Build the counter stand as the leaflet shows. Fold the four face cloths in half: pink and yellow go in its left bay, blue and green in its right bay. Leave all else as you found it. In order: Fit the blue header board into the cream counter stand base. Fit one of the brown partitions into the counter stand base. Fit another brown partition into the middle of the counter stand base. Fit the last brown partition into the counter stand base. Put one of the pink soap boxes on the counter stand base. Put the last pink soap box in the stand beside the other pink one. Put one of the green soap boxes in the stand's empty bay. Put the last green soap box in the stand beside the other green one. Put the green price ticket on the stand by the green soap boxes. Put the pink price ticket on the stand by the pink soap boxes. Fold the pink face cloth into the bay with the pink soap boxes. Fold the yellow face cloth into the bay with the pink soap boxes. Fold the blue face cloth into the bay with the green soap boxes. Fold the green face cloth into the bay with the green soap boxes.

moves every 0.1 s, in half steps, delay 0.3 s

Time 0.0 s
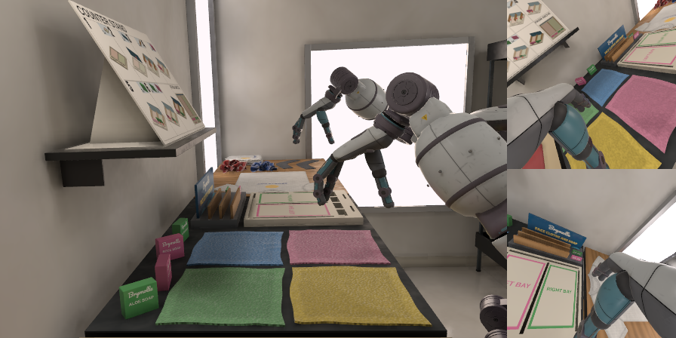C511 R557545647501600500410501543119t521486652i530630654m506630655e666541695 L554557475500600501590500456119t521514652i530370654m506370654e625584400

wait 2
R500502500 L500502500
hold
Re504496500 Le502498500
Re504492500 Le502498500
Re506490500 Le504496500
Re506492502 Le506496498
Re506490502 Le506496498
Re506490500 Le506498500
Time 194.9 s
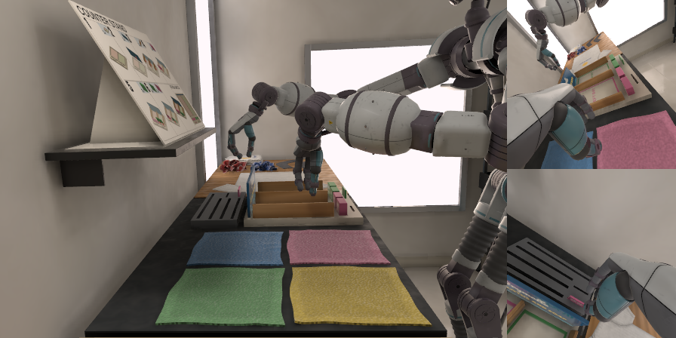C511 R485558657512599499401512507016t521540653i530576655m506577654e605514711 L538565543500600500519500402047t521476653i530409655m505408655e630523452

R502566502e510522498
R502562500
R500558500
R500550500
R500536500
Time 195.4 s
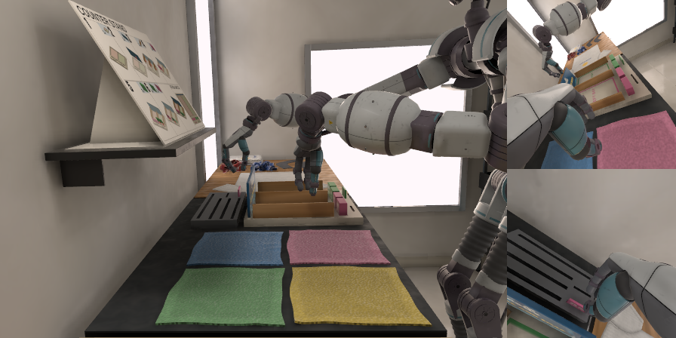C511 R483574658511599500401511507016t521540653i530576655m506577654e606520709 L538565543500600500519500402047t521476653i530409655m505408655e630523452

R500522500
hold
hold
hold
hold
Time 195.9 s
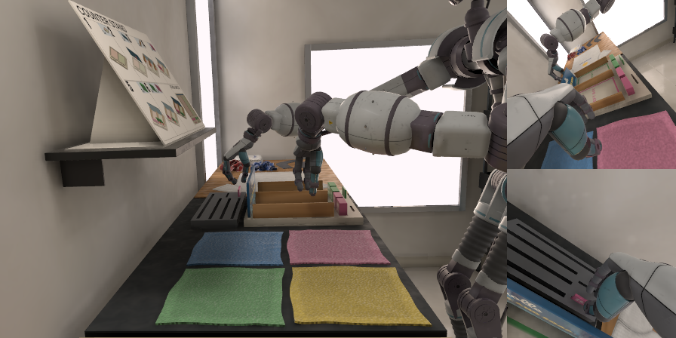C511 R482584658511599500401511507016t521540653i530576655m506577654e607523707 L538565543500600500519500402047t521476653i530409655m505408655e630523452

hold
R500504500
R500510500
R500516500
R500518500500500502500
R500520500
R502522500501500504500
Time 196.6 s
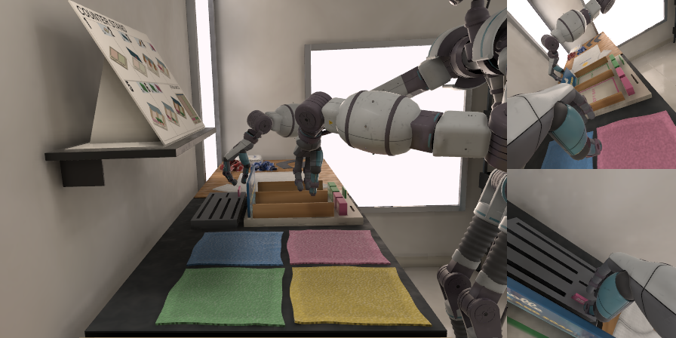C511 R483586658510599500401510507016t521540653i530576655m506577654e607524707 L538565543500600500519500402047t521476653i530409655m505408655e630523452

R502520500
R502518500
R500510500
R500508500
hold
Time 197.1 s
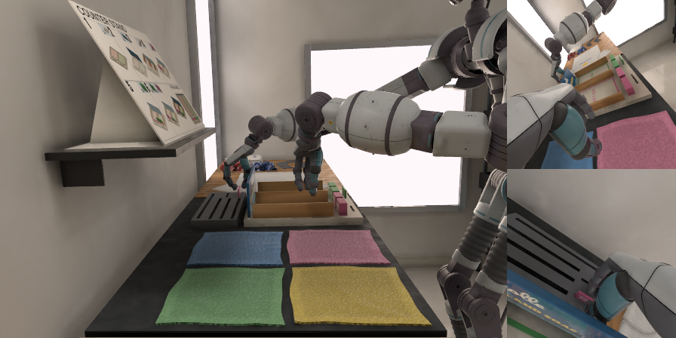C511 R483590658508600500401508507016t521540653i530576655m506577654e608526707 L538565543500600500519500402047t521476653i530409655m505408655e630523452

hold
hold
Rt500502500i500497500m500499500
Rt500505500i500494500m500495500
Ri500494500
Rt500504500i500494500m500495500
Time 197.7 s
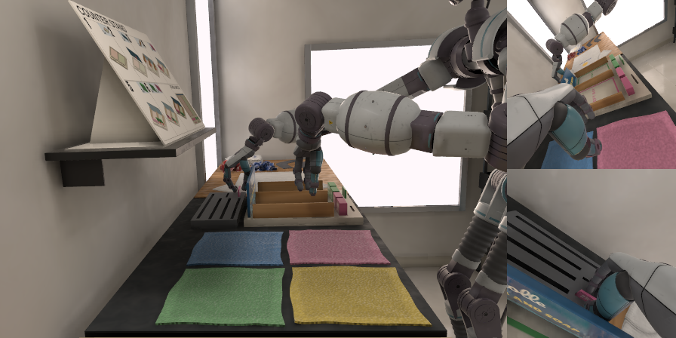C511 R483591658508600500401508507016t521540653i530576655m506577654e608527706 L538565543500600500519500402047t521476653i530409655m505408655e630523452

Rt500504500i500494500m500495500
Rt500504500i500498499m500495500
Rt500499500i500499499m500495500
Rt500506498i500493498m500499499
Rt501513496i500489497m501497498
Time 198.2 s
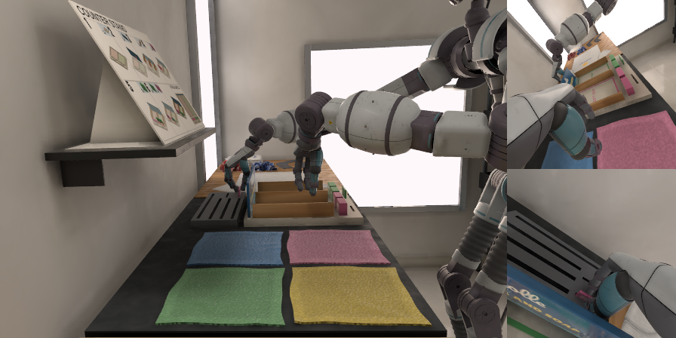C511 R483591658508600500401508507004t522545654i530569656m506569655e608527706 L538565543500600500519500402047t521476653i530409655m505408655e630523452

Rt502519493i499486495m501495496
Rt502518494i499487495
Rt502518494i499486495
Rm500495498
hold
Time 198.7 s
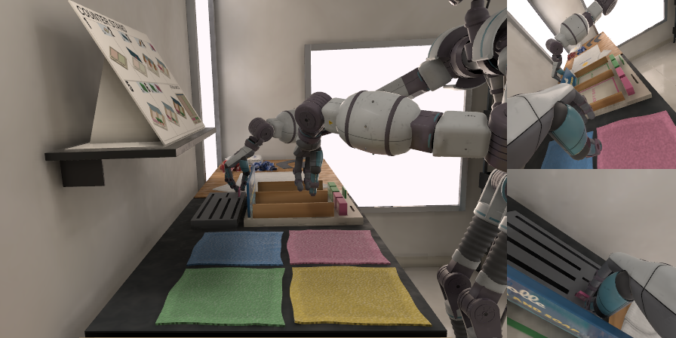C511 R483591658508600500401508507001t522546653i530567655m506568654e608527706 L538565543500600500519500402047t521476653i530409655m505408655e630523452

hold
R500498500
R500494500500500502500
R500488500
R502484500498500502500
R502480500498500502500
R502482500500500502500e501490512
R500484500500500502500
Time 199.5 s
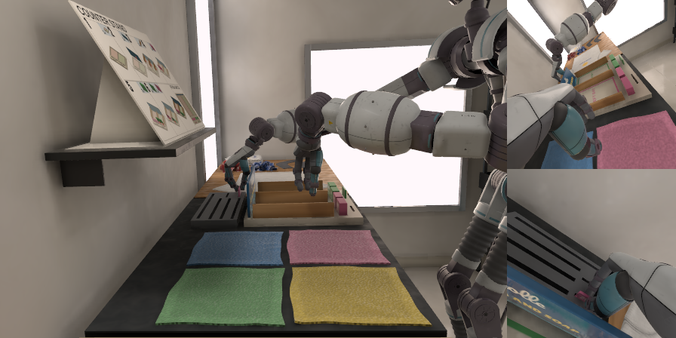C511 R482590658507600500400507507001t521546653i529567655m506568654e609527707 L538565543500600501519501402047t521476653i530409655m505408655e630523452

R500484498500498502500
R500486500500498502500
R500486500500500502500
R500492500
R500494500
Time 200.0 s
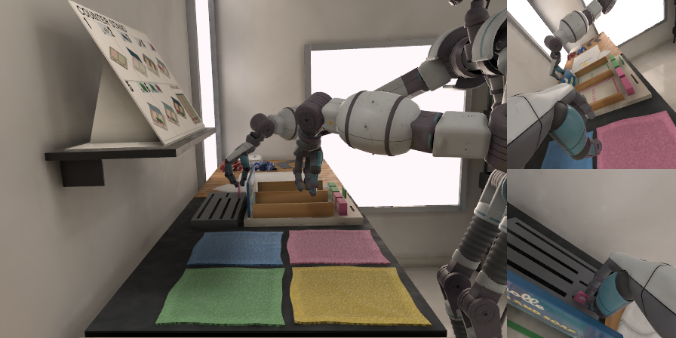C511 R482586658505600500400505507001t521546653i529567655m506568654e609525710 L538565543500600500519501402047t521476653i530409655m505408655e630524452

hold
hold
hold
R500482500500500502500
R500464500
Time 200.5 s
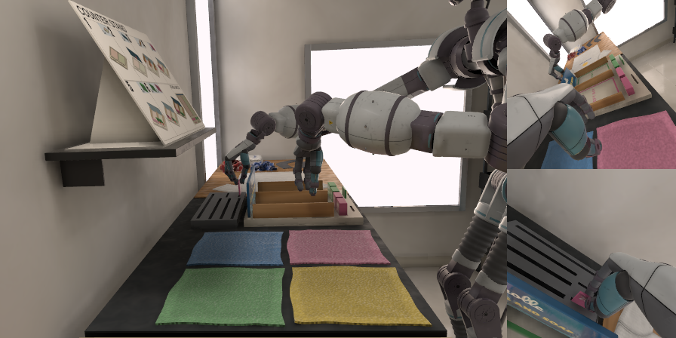C511 R482584658504600500400504507001t521546653i529567655m506568654e609525710 L538565543500600500519500402047t521476653i530409655m505408655e630524452

R498440500
R500428500498500502500
R498416498e493466516
R500416498500500502500e493464514
R505416495500500502500e492466512
R514420491500500502500e499472515
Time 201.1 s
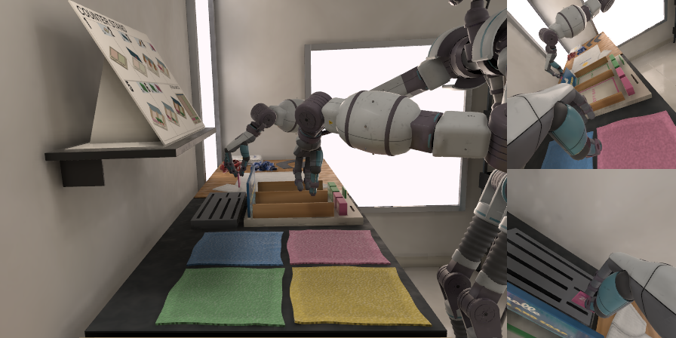C511 R482571658502600500400502507001t521546653i529567655m506568654e608520713 L538565543500600501519501402047t521476653i530409655m505408655e630524452

R537438474500500502500e508484521
R562458456
R582482444500500502500 L500500500
R588490443
R590498440
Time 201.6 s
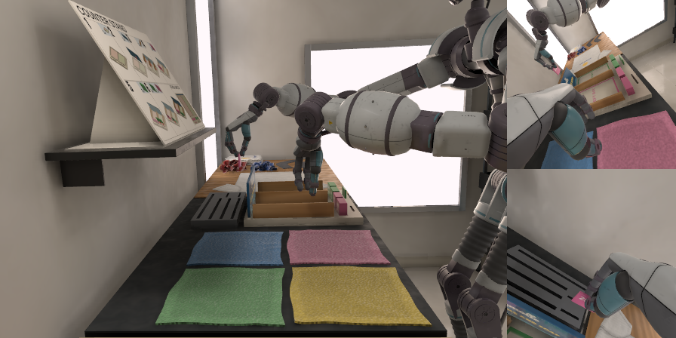C511 R487553654499600500400499507001t521546653i529567655m506568654e609515717 L538565543500600501519501402047t521476653i530409655m505408655e630524452

R588500441500498500500e517512513
R587504439e517512511
R590508440e513516505
R592514442e515522501
R590520444e514524497
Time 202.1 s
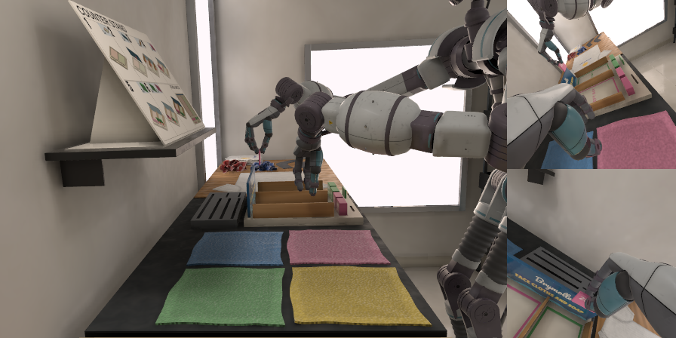C511 R509551640497600500400497506001t521546653i529567655m506568654e615519722 L538565543500600501519501402047t521476653i530409655m505408655e630524452

R589522447e511526496
R591526446e511528492
R590528444e508530488
R588522445e505528483
R590524444e504530479
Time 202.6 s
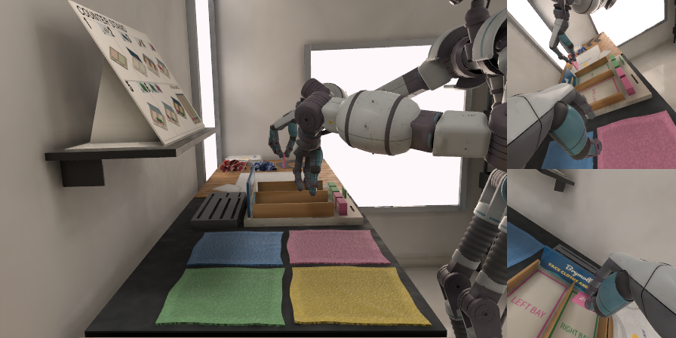C511 R531554626497600500400497506001t521546653i529567655m506568654e619525722 L538565543500600501519501402047t521476653i530409655m505408655e630524453

R590524444e503534475
R588522445e500534471
R591524446e500536469
R591524446e498536464
R589522447e500538459
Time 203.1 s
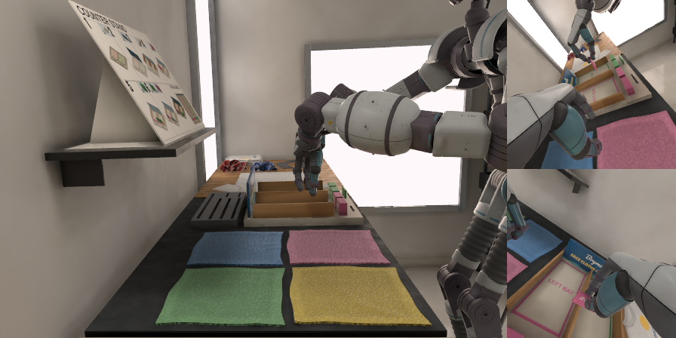C511 R557561611497600500400497506001t521546653i529567655m506568654e620533717 L538565543500600500519501402047t521476653i530409655m505408655e630524452

R587524445e499540455
R583528450e501540455
R565538460e507536466
R542550475e514530479
R518554488e519522494
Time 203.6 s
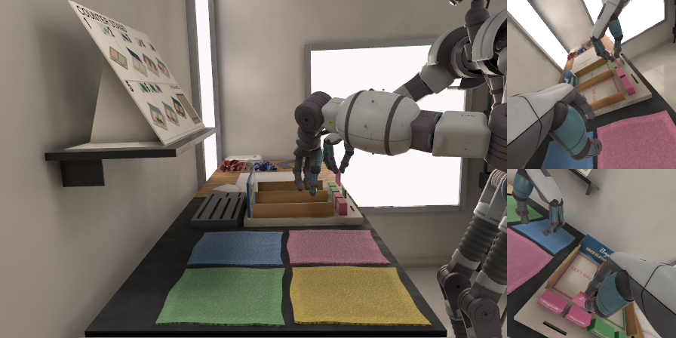C511 R577566599497600500400497506001t521546653i529567655m506568654e621543707 L538565543500600500519500402047t521476653i530409655m505408655e630524452

R504550497e519516502
R498542500500500500500e516510507
R498538500
R498528500
R500516500
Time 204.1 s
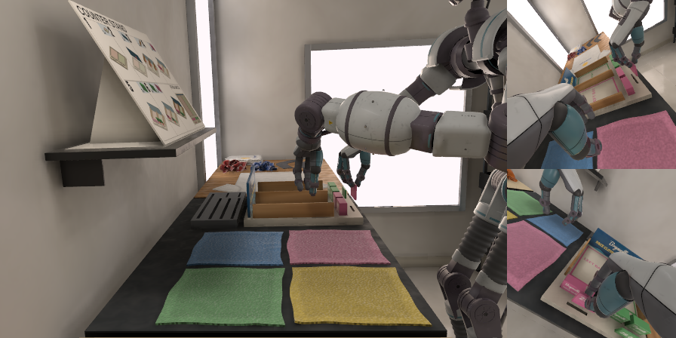C511 R584577594498600500400498506001t521546653i529567655m506568654e624548705 L538565543500600500519501402047t521476653i530409655m505408655e630524453

R500508500
Rt504518494
hold
hold
hold
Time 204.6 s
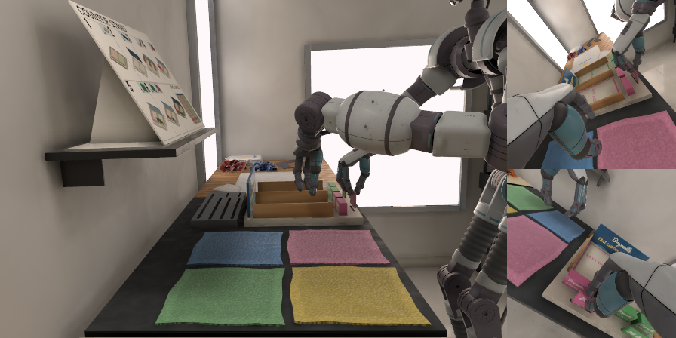C511 R584583594498600500400498506001t521546653i529567655m506568654e626550706 L538565543500600500519501402047t521476653i530409655m505408655e630524452

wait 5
R498502498502502500500
R498504498504502499500
R497504496504502499500
R495504497504502499500
R495506497504502499500
R498506498
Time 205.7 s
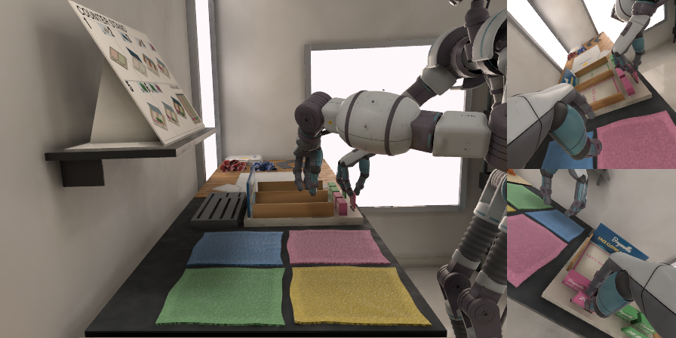C511 R584583594498600502400498507001t522546653i529567655m506568654e625550704 L538565543500600500519500402047t521476653i530409655m505408655e630524452

R500504498
R500504500
R500504500
R500506500
hold
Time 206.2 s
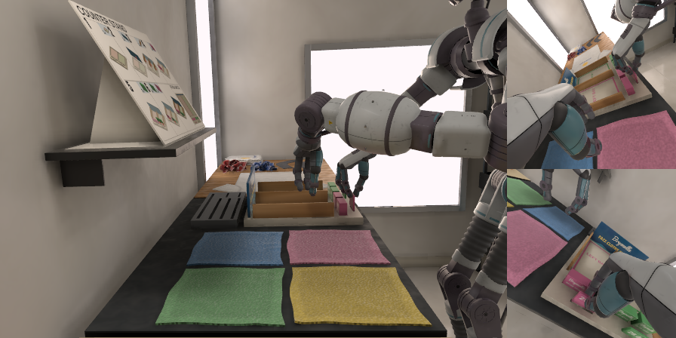C511 R583585593499600504400498508001t522546653i529567655m506568654e625550702 L538565543500600500519500402047t521476653i530409655m505408655e630524452

R500506500
R500506502496502501500
R501506504
R501506504494500499500
R500506502
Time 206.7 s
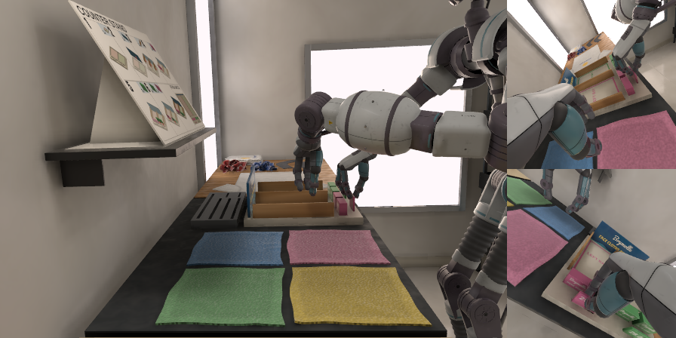C511 R583586593499600504400498508001t522546653i529567655m506568654e626551703 L538565543500600500519501402047t521476653i530409655m505408655e630524452

R501506504496500501500
hold
R500502502498500500500
hold
hold
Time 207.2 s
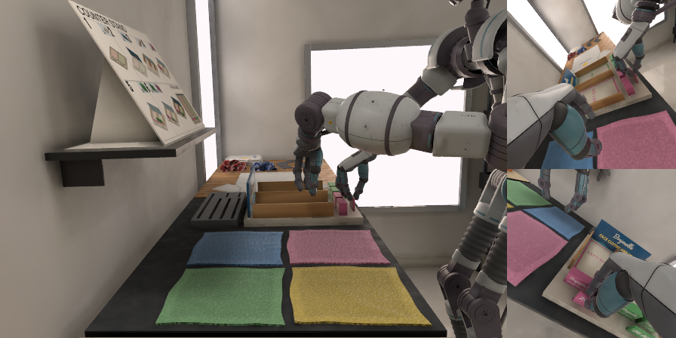C511 R583587594498600500400498509001t522546653i529567655m506568654e628551705 L538565543500600501519501402047t521476653i530409655m505408655e630524452

hold
R500502500
R500506500
R500508500
R502508500
hold
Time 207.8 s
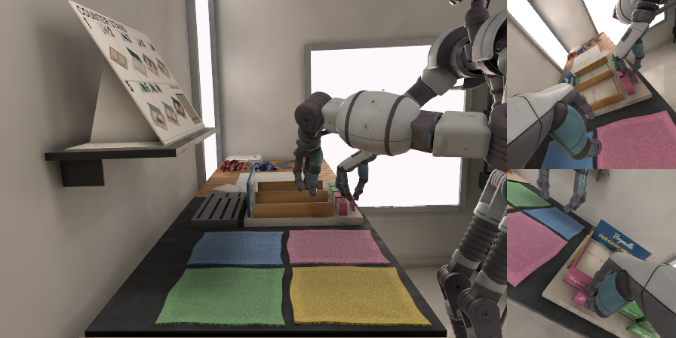C511 R583588594498600499400498509001t522546653i529567655m506568654e628552706 L538565543500600500519500402047t521476653i530409655m505408655e630524452

hold
hold
hold
Rt500493500i500499500m500501500
Rt501495499i500499500m500501500
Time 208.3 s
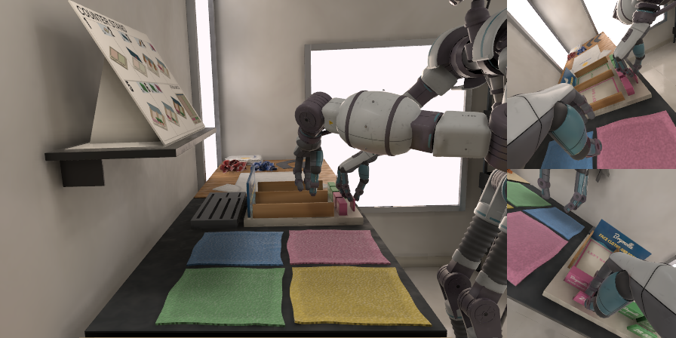C511 R584588594498600499400498509001t522546653i529567655m506568654e629552705 L538565543500600500519500402047t521476653i530409655m505408655e630524453

Rt502496499i500501500
Rt502494499i500501500m500501501
Rt501490500m500501501
Rt498488501
Rt497491501
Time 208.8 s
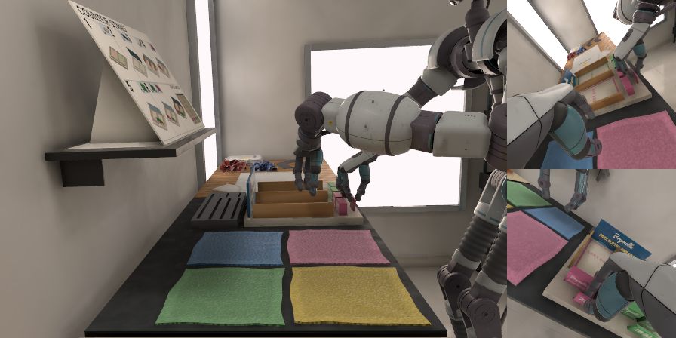C511 R584588594498600499400498509006t523540652i529567655m506567653e629552705 L538565543500600500519500402047t521476653i530409655m505408655e630524452

Rt497496500
Rt498499500
hold
hold
R498502500
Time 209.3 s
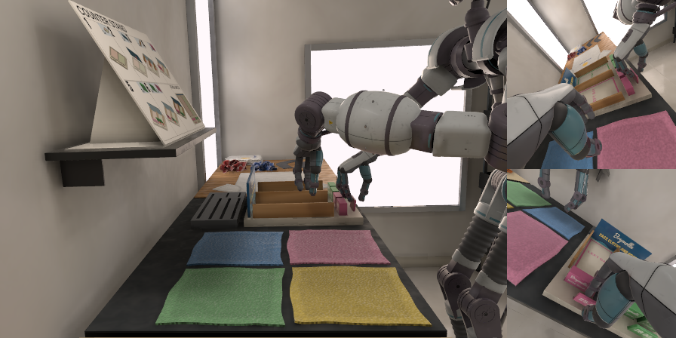C511 R584588594498600499400498509018t520528653i529567655m506566653e629552705 L538565543500600500519500402047t521476653i530409655m505408655e630524452

R498500500e495494503
R496496501
R496492501
R498488500
R498484500
R498478500
R500474500
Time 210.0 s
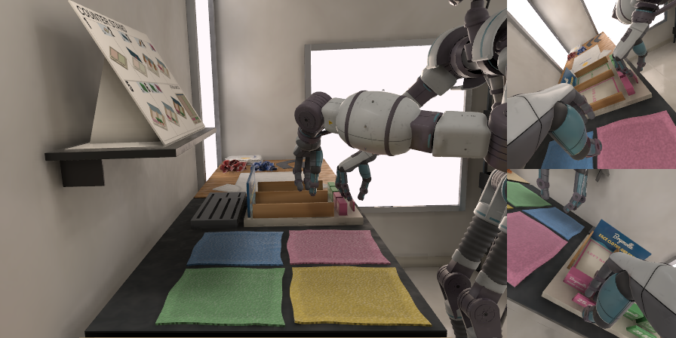C511 R583587594498600499400498509019t520528653i529567655m506568654e628551706 L538565543500600500519500402047t521476653i530409655m505408655e630524452

R500476498
R500480500
R498486500
R498490500
hold
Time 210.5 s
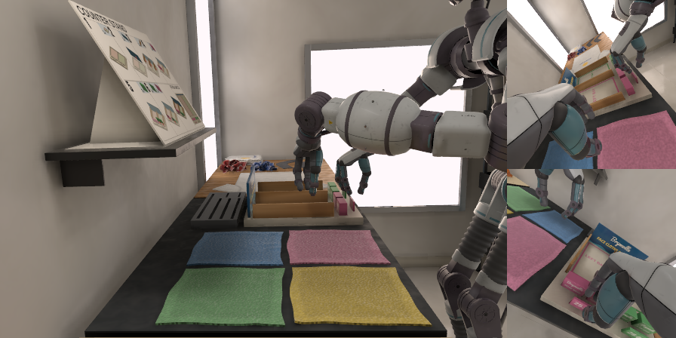C511 R583581594498600499400498509019t520528653i529567655m506568654e626550705 L538565543500600500519500402047t521476653i530409655m505408655e630524452

R500498500
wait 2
R499494494500494500500t501509501i500515501m500511501e491488504 L500504498t500502500i500498500m500498500
R498486488500486500500t501506500i500512499m500514500 L497508496500502500500
R495474478500476498500t501501500i500516500m500514500 L496514493500504500500
R496470472502468498500t501493500i500512499m500512500 L494518491500506500500
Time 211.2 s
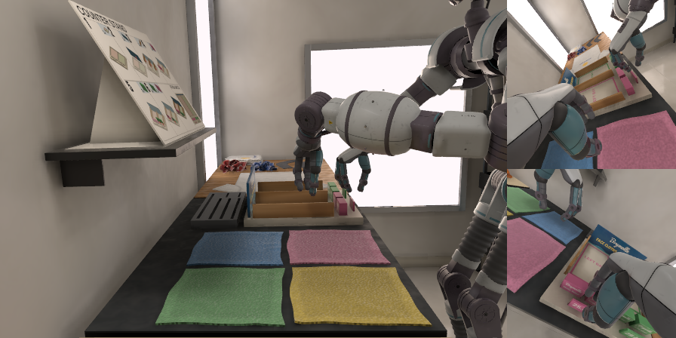C511 R583580594498600499400498509019t520528653i529568655m506568654e625549705 L538565543500600500519500402047t521476653i530408655m505408655e630524452

R495464468502464498500t501490500i500512500m500512501 L494518491500506500500
R495468468502464498500t500492500i500508499m500509500 L494518491
R495474464500466498500t500495500e473470499 L496518491500504500500
R495482458500466498500 L496518491500506500500
R494490452500464500500 L494518489500506500500
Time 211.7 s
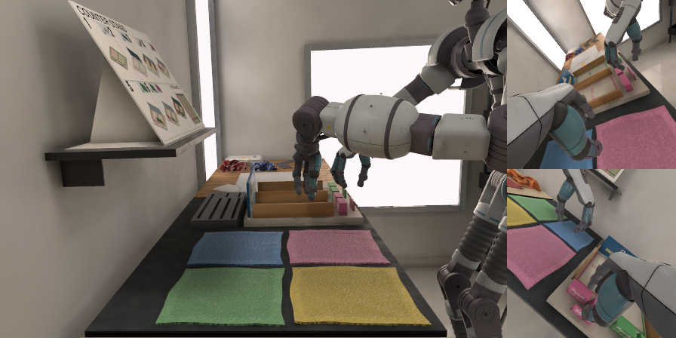C511 R582573588499600500401500484044t522526653i529590655m506591655e619542705 L537569541500600501516501401050t521477653i530407655m505406655e630525453

R493498448498464500500 L494520489500504500500
R494504444498464498500 L494518489500504500500
R494504444498466498500 L494518491500506500500
R494506442498466500500e472484475 L494518491500506500500
R494506442498464500500e472482475 L494518491500506500500
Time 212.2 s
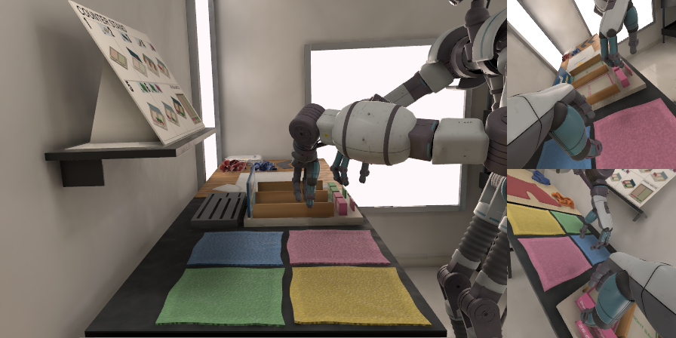C511 R580570576500600501411500455050t521523653i530593654m506594654e612538701 L536574539500600501512501401050t521477653i530407655m505406655e629526454

R494506442500464500500 L496518489500504500500
R494506442500464498500 L494516491500504500500
R494506444498466498500 L496518491500504500500
R494506444498466498500 L494518491500506500500
R494508444498466500500 L494518491500506500500
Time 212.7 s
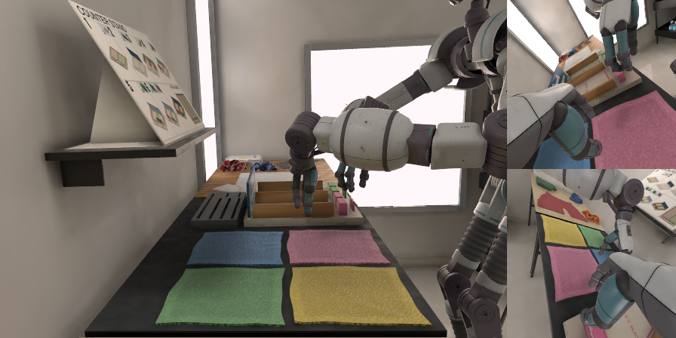C511 R579571562499600501429500430050t521523653i530593654m506594654e605534694 L534578536500600501507501400050t521477653i530407655m505406655e629528456

R493510440498464500500 L494518491500506500500
R495518440498464498500e475484458 L494518489500504500500
R495526440498466498500e476486456 L494518489500504500500
R495534446498470500500 L494518489500506500500
R498540451498474500500 L496518491500506500500
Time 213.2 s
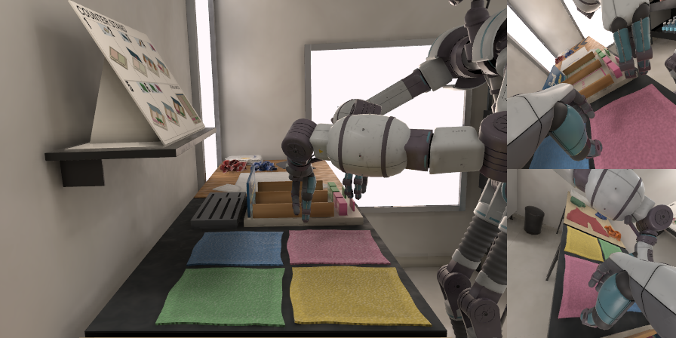C511 R578573547500600500454500411050t521523653i529593654m506594654e599530683 L533583534500600501502501400050t521477653i530407655m505406655e628529457

R499542455498476500500 L494518491500506500500
R498544460498480500500 L494518491500504500500
R498544462498482498500 L494518491500504500500
R498544464498482498500 L496518491500504500500
R499540465498482500500 L494514491500506500500
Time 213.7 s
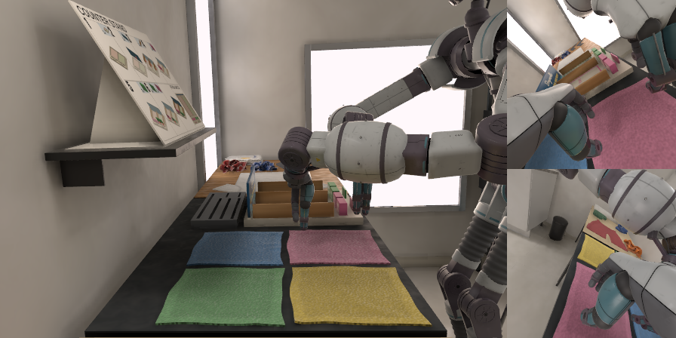C511 R577583533500600499478499402050t521523653i530593654m506594654e595530673 L531588531500600502497502400050t521477653i530407655m505406655e627530459

R498534470498484500500 L496514491
R498524480498490500500 L497510495500502500500
R499514488498494500500 L498506498
R501506494 L498502500
R500502498 L500500500
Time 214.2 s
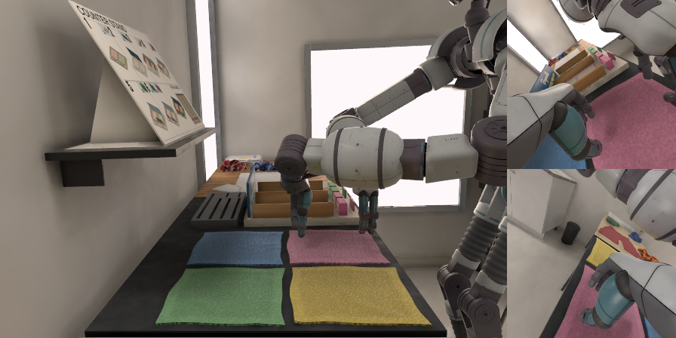C511 R576592526500600498491498400050t521523653i530593654m506594654e595533664 L530591529500600502494502400050t521477653i530407655m505406655e626532460

hold
hold
hold
hold
hold
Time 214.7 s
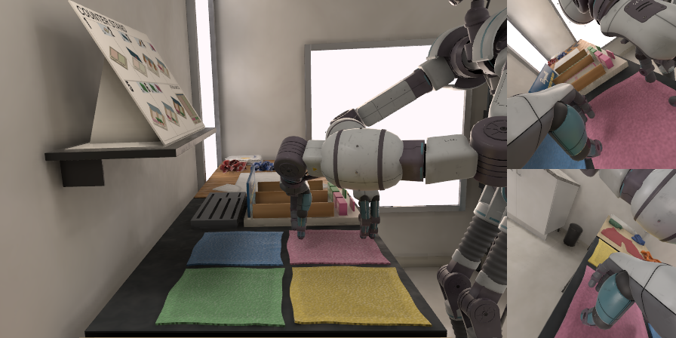C511 R576593525500600498493498400050t521523653i530593654m506594654e595533664 L530592529500600502494502400050t521477653i530407655m505406655e626532461

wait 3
R500504500 L500504500
R502508500 L500510500
R502514498 L500516500
R502518498502500500500 L498520498
R502520498 L498520498
R502520498 L500520498498502500500
R502516498 L500516498
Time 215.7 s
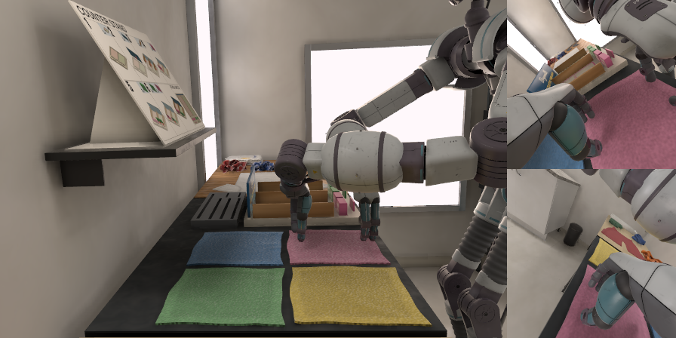C511 R577596524500600498493498400050t521523653i530593654m506594654e596534663 L530595529500600502494502400050t521477653i530407655m505406655e626533461

R502512500 L500512500
R500508500 L500508500
R500506500 L502508500
R500504500
R500504500 L500506500
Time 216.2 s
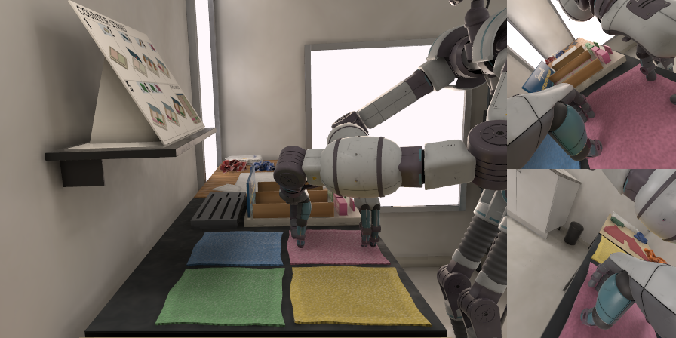C511 R577600524500600499493499400050t521523653i530593654m506594654e597536662 L529599528500600501493501400050t521477653i530407655m505406655e626534463

R500504500e496494499
Re496494499
hold
hold
R500502500 L500502500
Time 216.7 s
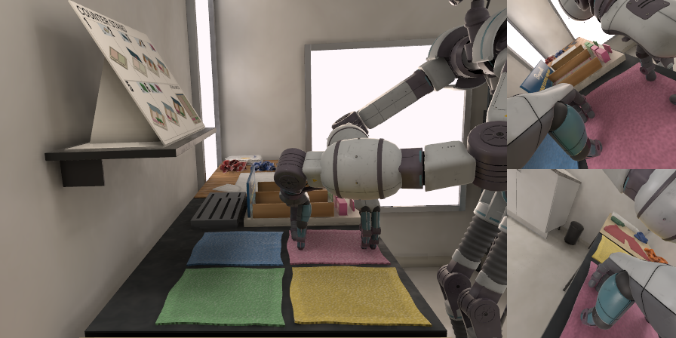C511 R577601524500600499493499400050t521523653i530593654m506594654e596535662 L529600528500600501493501400050t521477653i530407655m505406655e626534463

R500504500 L500504500e499496496
Le499496496
R500504500 L500504500
hold
hold
hold
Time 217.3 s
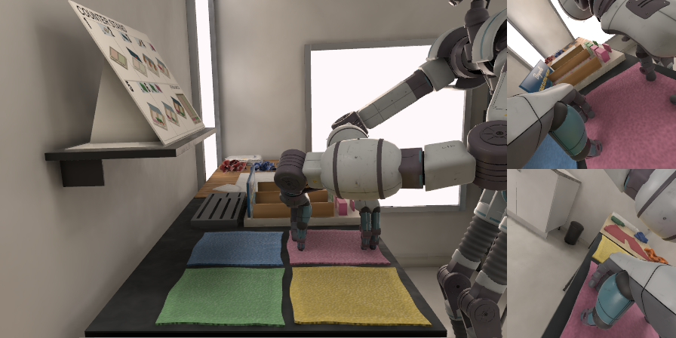C511 R577601524500600499493499400050t521522653i529593654m506593654e596536662 L530600528500600501493501400050t521477653i530407655m505406655e625534462

Ri501501501
hold
Rt500500499
L500502500m501500500
hold
Rm500501501 L500504500i500499499
Lm500499500
Rt500500501i500501500 Lt501500500
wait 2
Rt500503500i500495500m500496500 Lt500496500i500502501m500503500
Rt500505500i500494500m500494500 Lt500495500i500503501m500505500
Ri500493500 Li500504500
Rt500505500i500493500m500494500 Lt500495500i500506500m500505500
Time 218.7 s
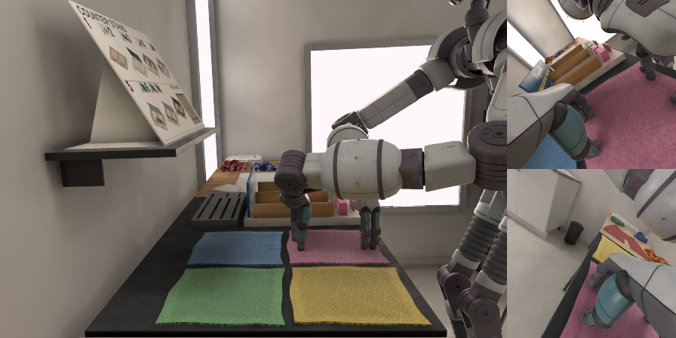C511 R577601524500600498493498400050t521522653i530593655m506593655e597536662 L530601528500600501493501400050t521477653i530407654m506407654e626534462

Rt500505500i500493500m500494500 Lm500505500
Rt500506499i500492499m500494499 Lt500495500i500505500m500505500
Rt500506499i500492499m500493499 Lt500495500i500506500m500505500
Rt500506499i500493499m500494499 Lt500495500i500506500m500505500
Rt500504500i500494500m500495500 Lt500494500i500507500m500505500
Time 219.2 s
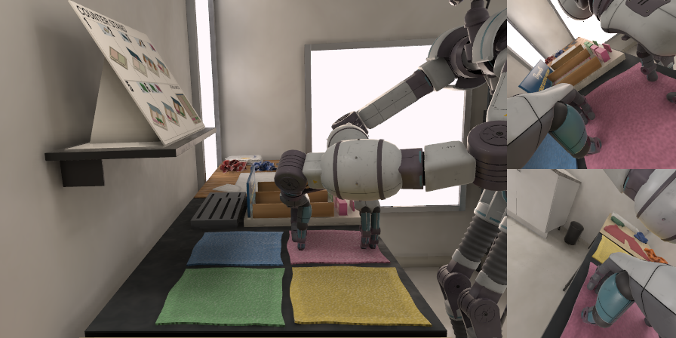C511 R577601524500600498493498400037t521527654i530584655m506585655e597536662 L530601529500600501493501400039t521472654i530411655m506414655e626534462

Rt500504500i500495500m500495500 Lt500494500i500508500m500506500
Rt500504500i500494500m500495500 Lt500494499i500508499m500506499
Rt500506500i500493499m500495500 Lt500494500i500509499m500506500
Rt500506500i500492499m500495500 Lt500494500i500509499m500506500
Rt500506500i500493499m500495500 Lt500495500m500505500
